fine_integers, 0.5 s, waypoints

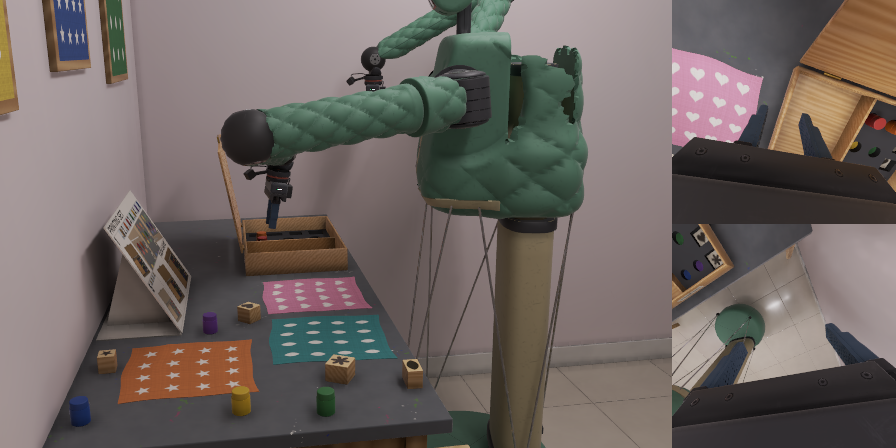R 321 -586 393, 0 0 -100, 0 -100 0, 110. L 587 45 160, 16 5 -98, 32 -95 0, 44. Base. Camera 223 1930 635, 9 -97 -24, -100 -9 -1
32132,-58560,39310,-31389,10,10,11000,58728,4493,16040,-30622,-5083,-2672,4442,0,0,0

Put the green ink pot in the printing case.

32135,-58575,39304,-31404,8,6,11000,58240,24239,16600,-30038,-7309,-2614,4442,0,5,-1
